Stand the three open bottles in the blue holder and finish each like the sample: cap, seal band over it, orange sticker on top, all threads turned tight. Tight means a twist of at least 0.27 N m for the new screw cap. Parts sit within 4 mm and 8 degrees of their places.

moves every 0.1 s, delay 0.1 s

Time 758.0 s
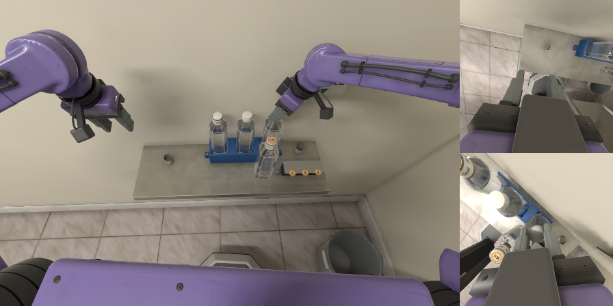C559 R536622357475594522566500575029e605545287 L432604331500598521600500504045e372563264 E503559

R503501501500579501500e440451502
R503501501500579501500
R503501500500577500500e427468504
R503501500500573500500
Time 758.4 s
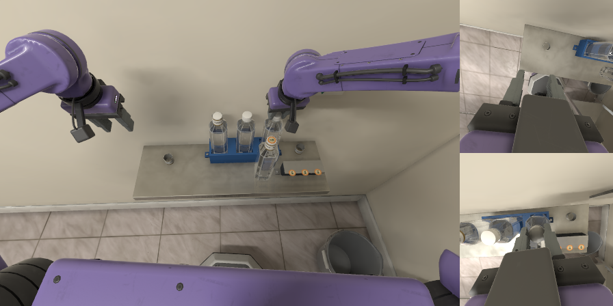C559 R537622357499594534600500503029e589529287 L432604331499598521600500504045e372563264 E503559

R502500499500567500500e439490505
R501500499501555500500
R501500500501542500500
R500500500501526500500
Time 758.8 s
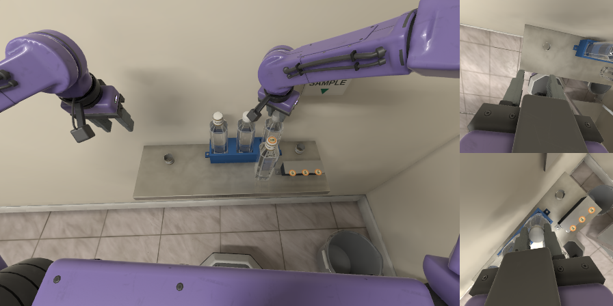C559 R538622357522594525577500436029e569524288 L433604331500598521600500504045e372563264 E503559

hold
hold
hold
hold
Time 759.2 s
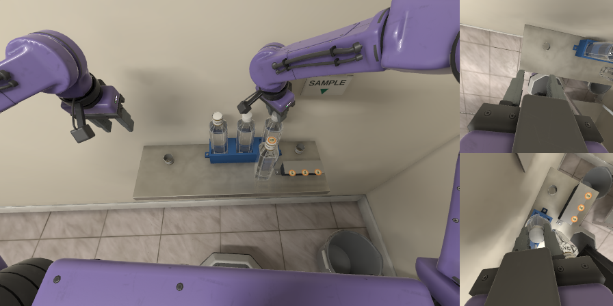C559 R538622357527594521562500421028e563524289 L432604331500598521600500504045e372563264 E503559

R499500500500502500514
hold
hold
hold
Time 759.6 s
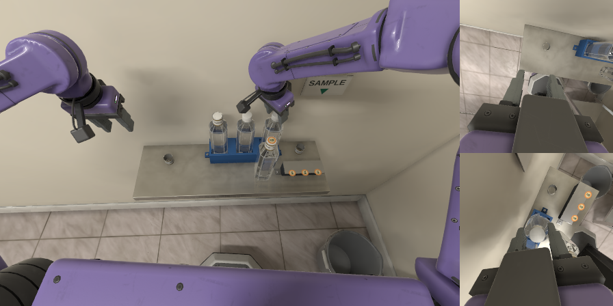C559 R537622357527594521561500420042e563524289 L432604331500598521600500504045e372563263 E503559

R501498499
R501489495500498501500
R502479488500496501500e514486486
R506476471499489501500e525477476
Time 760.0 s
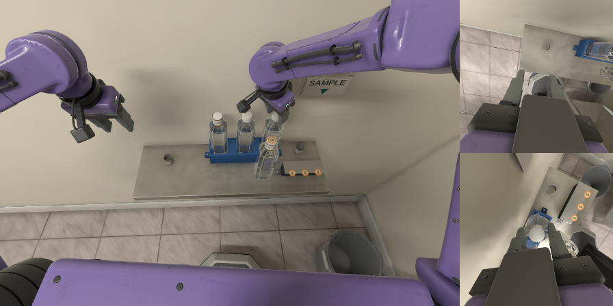C559 R538621356527594521561500421042e563524288 L432604331500598521600500504045e372563263 E503559

R513483457498482501506e535475469
R524502456498477501500e543483473
R534523466498474501500e546496484
R539541485497474501500e546513500
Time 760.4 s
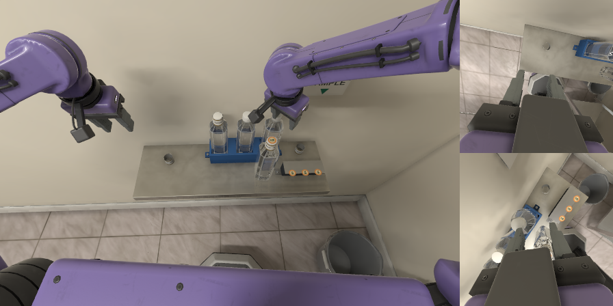C559 R542616346522594524574500433048e572517281 L432604331500598521600500504045e372563264 E503559

R540552502497474501500e543526512
R538557514497474501500e540536520
R536559521498474501500e537542522
R535558525498474501500e534547522
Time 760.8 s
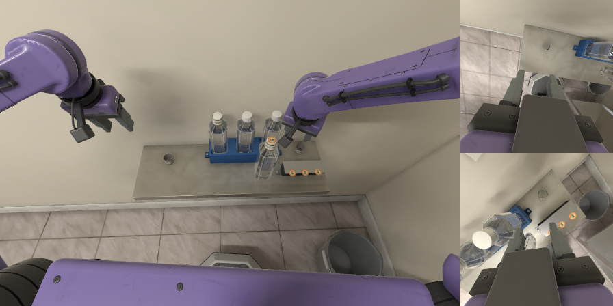C559 R554632345514595526590499456048e586522282 L432604331500598521600500504045e372563263 E503559

R533558527498473501500e532551521
R532559529498473501500e529555519
R529559530499474501500e525557517
R524554526499477501500e519553514
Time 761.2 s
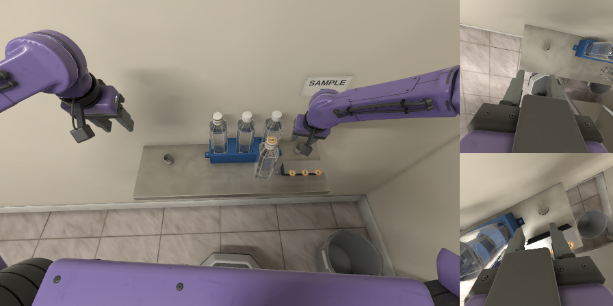C559 R563650354505596526599500483048e596537289 L432604331500598521600500504045e372563264 E503559

R518544520499482500500e513545511
R511529512500488500500e507530507
hold
hold
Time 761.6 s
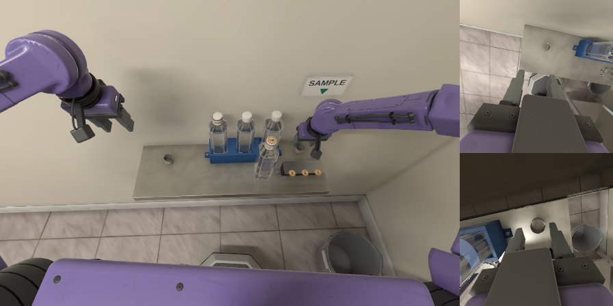C559 R569664360499597526600500503048e601553293 L432604331500598521600500504045e372563263 E503559

hold
hold
hold
R500510500
R500519500
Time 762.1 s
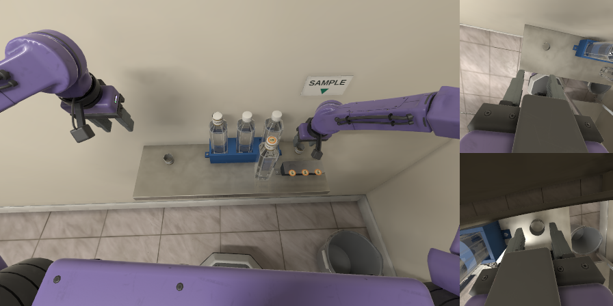C559 R569664360499597526600500503048e601554293 L432604331500598521600500504045e372563263 E503559

R500526500
R500525500
R500518501
R500511500
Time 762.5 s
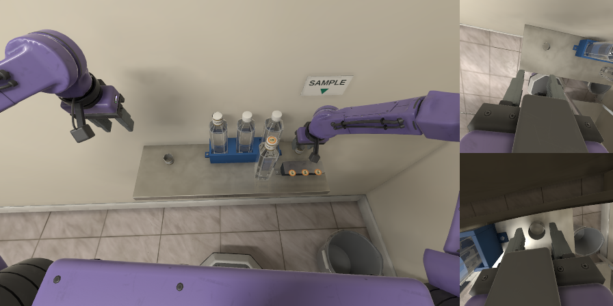C559 R569670360499597526600500503048e600557295 L432604331500598521600500504045e372563263 E503559

hold
hold
hold
R500500500500500500497
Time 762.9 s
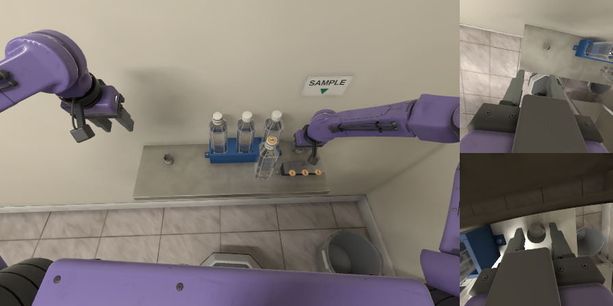C559 R569673360499597526600500503048e599559296 L432604331500598521600500504045e372563264 E503559

hold
hold
R500500500500500500497
hold
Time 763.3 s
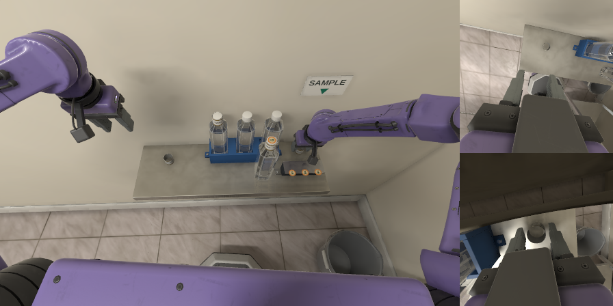C559 R569673360499597526600500503042e599559296 L432604331500598521600500504045e372563264 E503559

R500500500500500500497
hold
R500500500500500500497
hold
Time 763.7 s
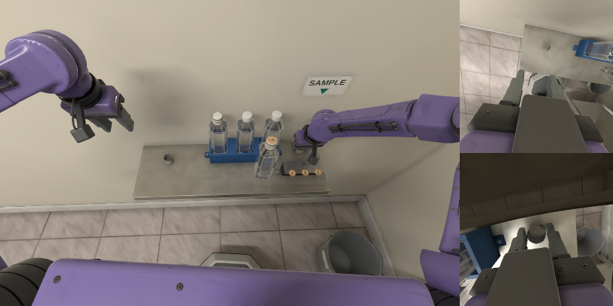C559 R569673360499597526600500503036e599559296 L432604331500598521600500504045e372563263 E503559

R500500500500500500497
hold
R500500500500500500497
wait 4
R500486500
R500472498e508483491
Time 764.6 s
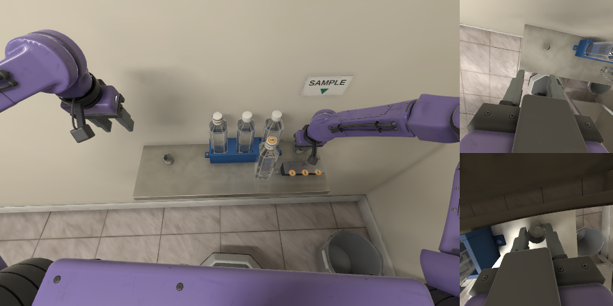C559 R569673360499597526600500503033e599559296 L432604331500598521600500504045e372563264 E503559

R499454493504502499500e511466483
R497444485507504499500
R492437480511507499500
R488434479512508499500e499443471
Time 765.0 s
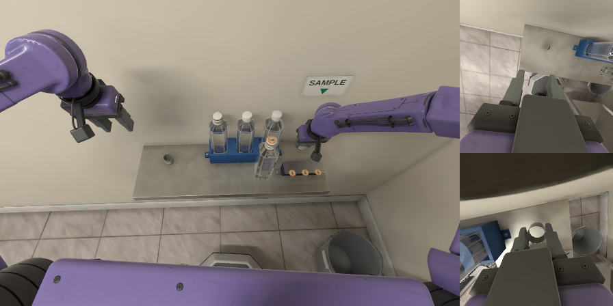C559 R569662358500596529600499502033e601551292 L432604331500598520600500504045e372563263 E503559

R482434481513509498500e494446471
R477434484513509498500e490451472
R471435488513509498500e483455476
R467436492513509498500e477458478
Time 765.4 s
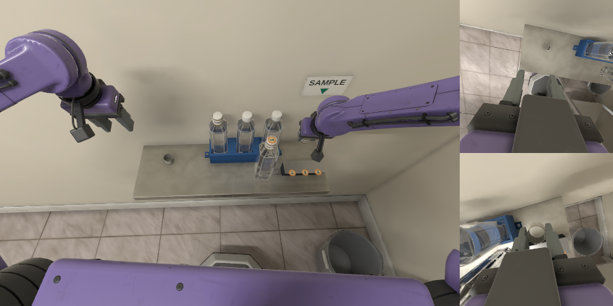C559 R563639352505590543600498492033e599530281 L432604331500598521600500504045e372563264 E503559

R462439496513509498500e470461482
R458441499514509498500e464465485
R453445502514509498500e458468488
R451450504513509498500e453473492
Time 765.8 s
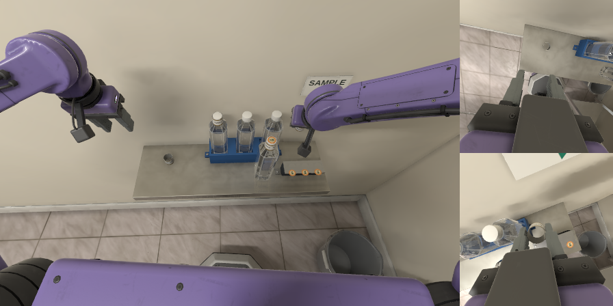C559 R552620351512583555598498482033e589519276 L432604331499598521600500504045e372563264 E503559

R454464505511508499500
R460478506510506499500
R473490504
R486496503504502500500
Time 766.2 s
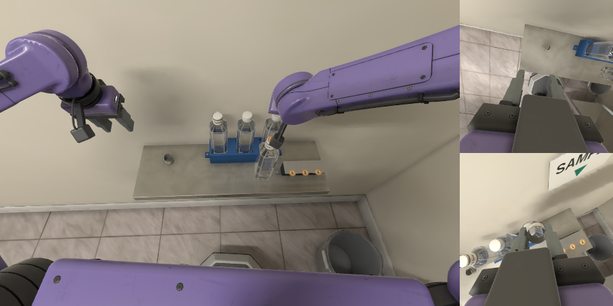C559 R540609352517576562597499474033e579514275 L432604331500598521600500504045e372563264 E503559

R495499501
hold
hold
R500500500
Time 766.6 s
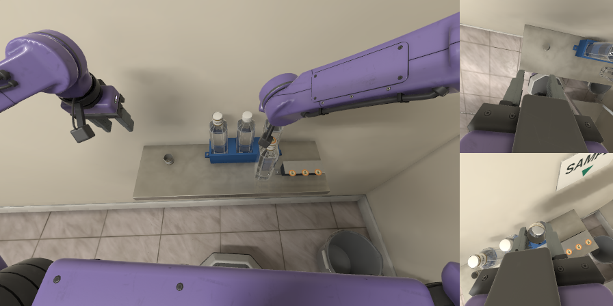C559 R536609353518574565596500472033e574513275 L432604331500598521600500504045e372563263 E503559

R500501500
R500504500
R501509500499500500500
R501514501
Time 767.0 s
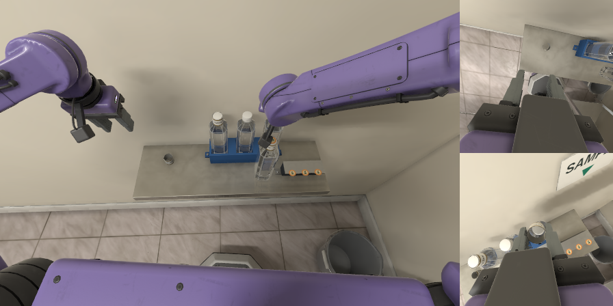C559 R536609353518574565596500472033e574513276 L432604331500598521600500504045e372563263 E503559

R501517501
R501516502
R500513501e498507508
R501508503
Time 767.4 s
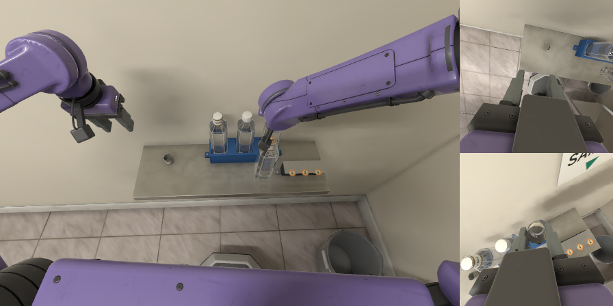C559 R536613353518575564596500472033e572515278 L432604331500598521600500504045e372563263 E503559

R502504504
R502501507
R502500508499500500500
R502501507492500502500
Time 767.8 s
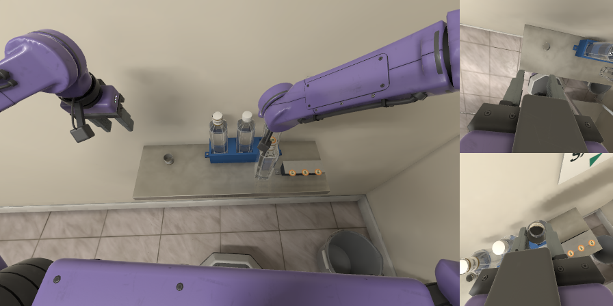C559 R536615355518575564596500472033e572517280 L432604331500598521600500504045e372563264 E503559

R502502506484500504500
R502503506477500507500e530519513
R502504505473500508500e532525517
R501505502472500509500e530529519
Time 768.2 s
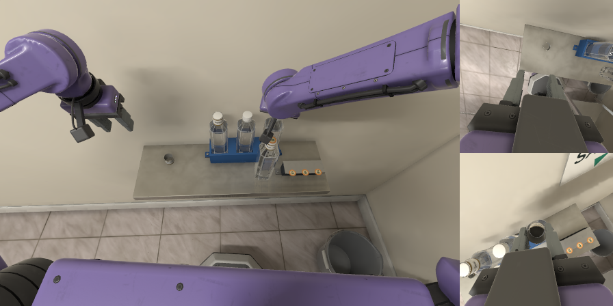C559 R537616357515585551596499472033e580521283 L433604331500598521600500504045e372563264 E503559

R500506500473499509500
R499508498480499506500
R499510499
R500513499
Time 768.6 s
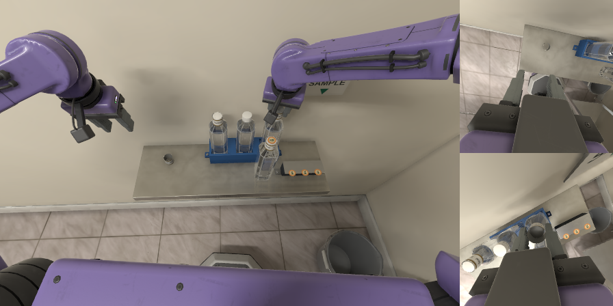C559 R537618357508595529596500473033e585528287 L432604331500598521600500504045e372563263 E503559

R500514499
R500512500
R500510500
hold
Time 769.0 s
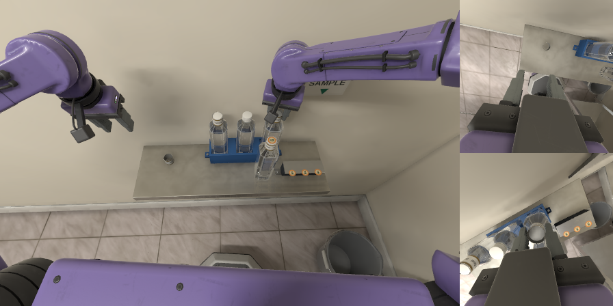C559 R537622357507597525596499473033e584530289 L432604331500598521600500504045e372563264 E503559

R500503500
hold
hold
hold
R500500499500500500511 L502511503
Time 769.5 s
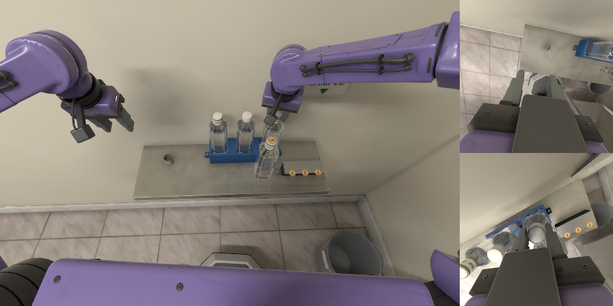C559 R537623357507597525596500473033e584530290 L432604331500598521600500504045e372563263 E503559

L504524507501500500504
R500500500 L507541511
R501498501 L509552515502500500500
R502487500 L511559517e506512518
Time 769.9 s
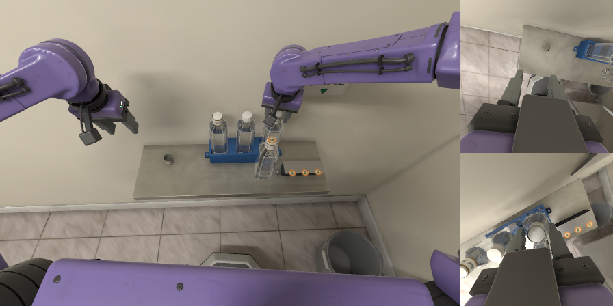C559 R537623357508597525596500473044e584530290 L434612334499598521600500504049e373564266 E503559

R507474498499499500500 L511562517502500500500
R523466492499496501500e528491479 L512563517502500500500
R542466486499493501500e544494470 L512564517
R558471481498491501500e557500463 L512564517503500500500
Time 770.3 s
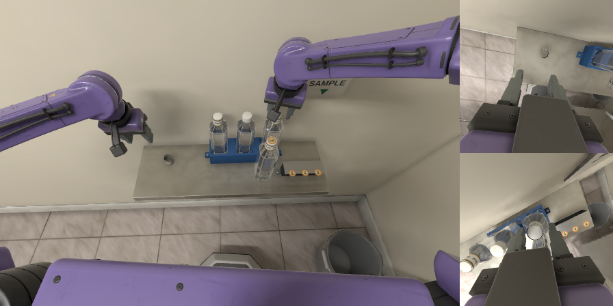C559 R540616356507597525597500475044e591528284 L437631339499597522600500504049e376569272 E503559

R567477479498490500500e560505459 L513563517
R570483478498490500500e559511457 L512563517
R570487477498490500500e557517454 L511561517502500500500
R570489477498490500500e553522453 L509553515502500500500
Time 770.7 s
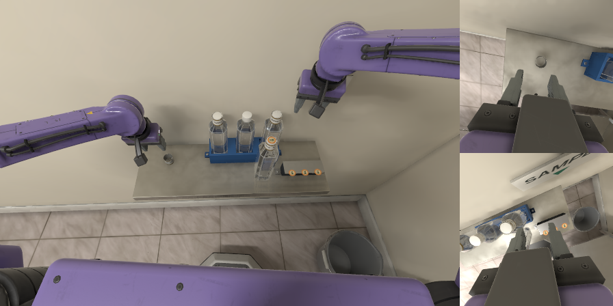C559 R557609350504597524599500483044e604528275 L440648344499597524600500504049e378572279 E503559

R571490476498490500500e549527452 L507542512
R572491476498489499500e545532452 L505526507
R571493476498490499500e540536454
R562494479498491499500e532536461
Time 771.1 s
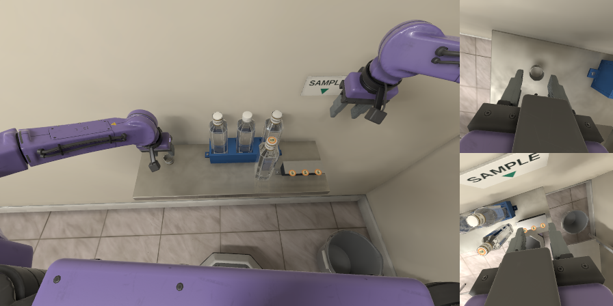C559 R582605343501597523600500496044e624539256 L443663348499597525600500504049e384577285 E503559

R549496483498493500500e524533470
R532498489e514524483 L500501500
Re507513492
R507501498499499499500
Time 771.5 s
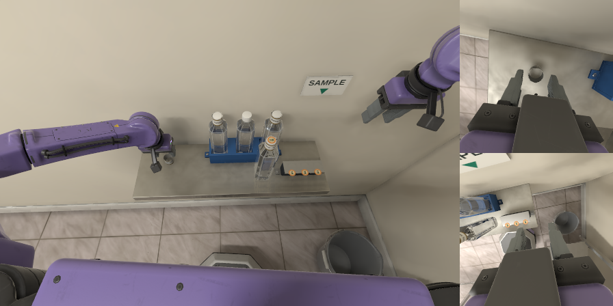C559 R595604338499598521600501503044e629547249 L443663348499597526600500504049e383577286 E503559

R502500500
hold
hold
hold
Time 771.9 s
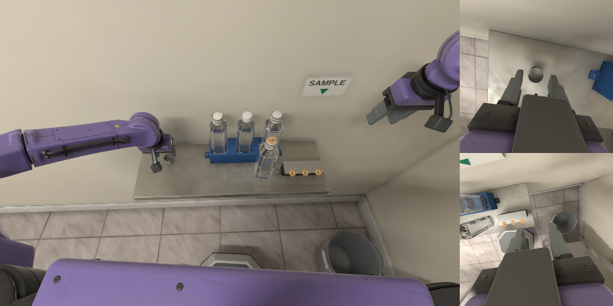C559 R597604337499598521600500504044e630548248 L443664348499597526600500504049e384577285 E503559

hold
R501500500
hold
R501499500
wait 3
L500507500501501500500
L500514500
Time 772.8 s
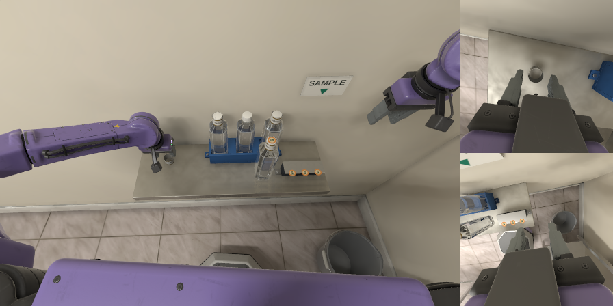C559 R598604337499598521600500504044e630548249 L443664348499597526600500504049e384577286 E503559

L500520499
L501520500
L500519500
L501516500
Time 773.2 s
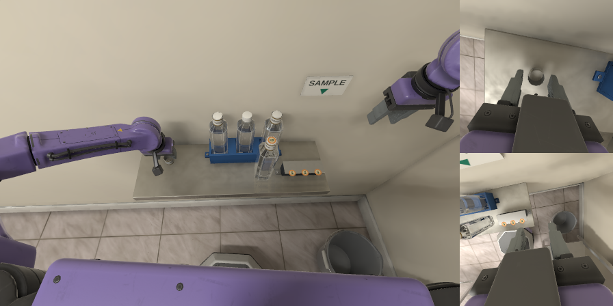C559 R598604337499598521600500504044e630548249 L443669348499596526600500503049e385579286 E503559

L500512500
L500507500
hold
hold
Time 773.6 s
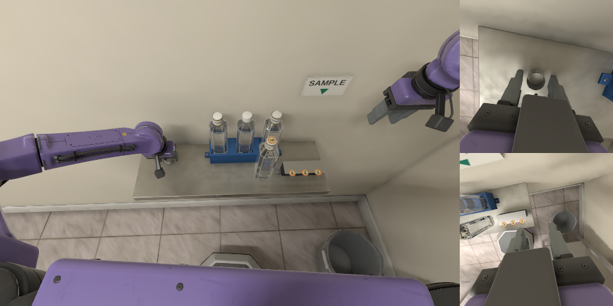C559 R598604337499598521600500504044e630548249 L443673348499596526600500503049e386580287 E503559

hold
L500500500500500500497
hold
L500500500500500500497
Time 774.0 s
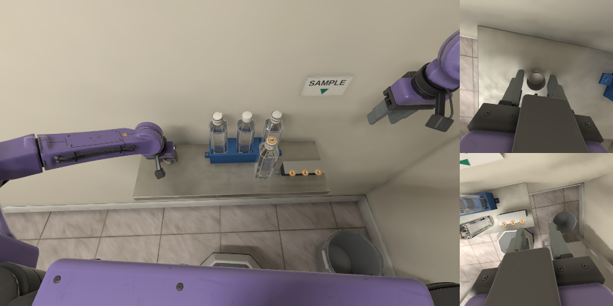C559 R598604337499598521600500504044e630548249 L443673348499596526600500503046e386580287 E503559

hold
L500500500500500500497
hold
L500500500500500500497
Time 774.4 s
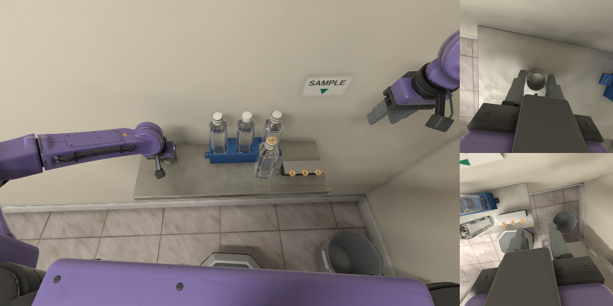C559 R598604337499598521600500504044e630548249 L443673348499596526600500503040e386580288 E503559

hold
L500500500500500500497
hold
L500500500500500500497
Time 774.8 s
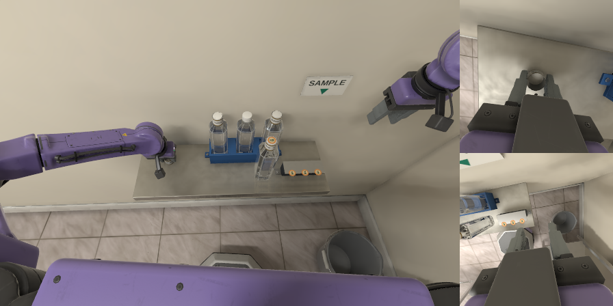C559 R598604337499598521600500504044e630548249 L443673348499596526600500503034e386580288 E503559

hold
L500500500500500500497
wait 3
L500485500
L502471497
L510458487503498501500
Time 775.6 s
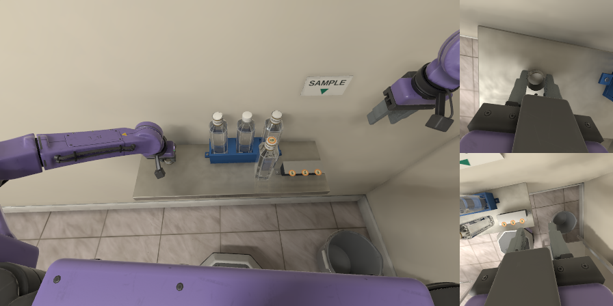C559 R598604337499598521600500504044e630548248 L443670348499596526600500503033e385579287 E503559

L521455475506497501500
L535454471509495501500e500489500
L545453473510495501500
L553453481510494502500
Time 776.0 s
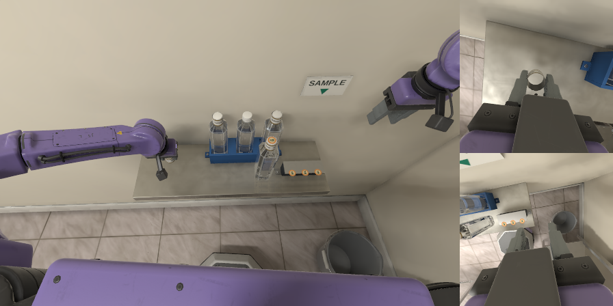C559 R598604338499598521600500504044e630548249 L452656341497594534600501507033e384575286 E503559

L557453486510494502500
L559454492510494502500e541481538
L561454495510494502500e548480539
L561455497510495501500
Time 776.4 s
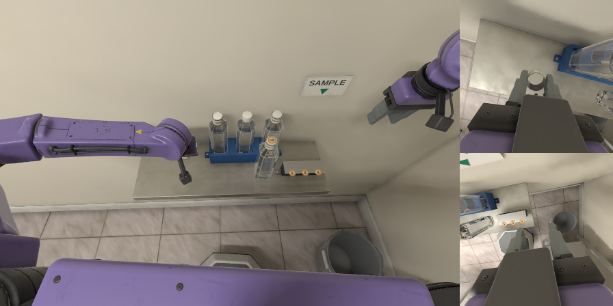C559 R598604337499598521600500504044e630548248 L469642337492590543599502514033e395569296 E503559

L562455500510495501500
L562455503511495501500
L562455506511494502500e568468524
L562456510511494502500e569471518
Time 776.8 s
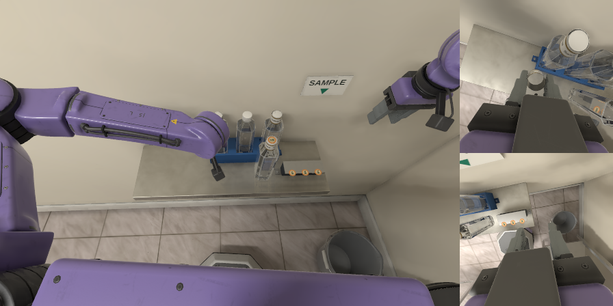C559 R598604337499598521600500504044e630548249 L488628338488584552598502519033e414559306 E503559

L562457513510494502500e569474512
L560458520510495501500e566477506
L556460525510495501500e562482502
L545467530509496501500e549490500
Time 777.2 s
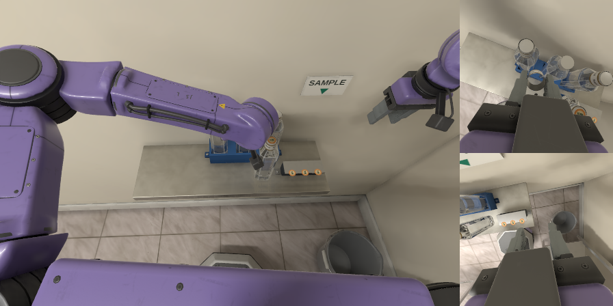C559 R598604337499598521600500504044e630548249 L507615343483578560597501526033e435552309 E503559

L532476530508497501500e536498500
L517486523505498500500e520501500
R499500500 L507494514
hold
